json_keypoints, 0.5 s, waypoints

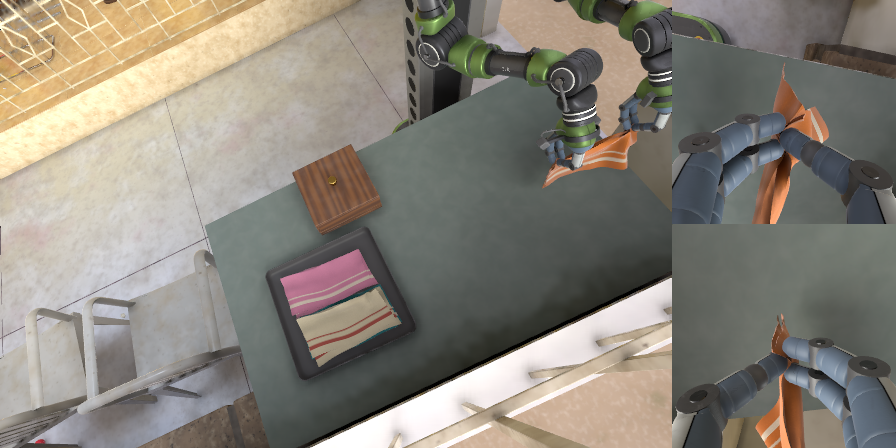R 564 -75 180, 0 0 -100, -100 5 0, 0, tips 0 -6 142, 12 8 144, -12 7 145. L 567 121 180, 0 -1 -100, 100 9 0, 0, tips 0 6 142, 12 -7 145, -12 -7 144. Base. Camera 884 -607 1081, -43 -2 -90, 39 90 -20
{"right": {"points": [563.8, -74.6, 300.3, 573.7, -75.2, 180.3, 553.7, -74.2, 180.3], "thumb": [0.0, -6.0, 142.3], "index": [11.5, 7.7, 144.2], "middle": [-11.5, 6.8, 144.8]}, "left": {"points": [566.8, 122.2, 299.9, 576.8, 122.2, 179.9, 556.8, 120.3, 179.9], "thumb": [0.0, 5.8, 141.6], "index": [11.5, -7.5, 144.6], "middle": [-11.5, -7.0, 144.1]}, "base": [0.0, 0.0, 0.000]}

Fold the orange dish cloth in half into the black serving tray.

{"right": {"points": [563.7, -72.9, 300.4, 573.6, -73.7, 180.4, 553.6, -72.8, 180.4], "thumb": [0.0, 7.9, 135.2], "index": [11.5, -2.7, 139.6], "middle": [-11.5, -4.7, 139.5]}, "left": {"points": [566.8, 123.7, 299.7, 576.7, 123.7, 179.7, 556.8, 121.8, 179.7], "thumb": [0.0, -6.2, 135.5], "index": [11.5, 4.0, 139.4], "middle": [-11.5, 3.4, 139.4]}, "base": [1.1, -8.5, 0.000]}
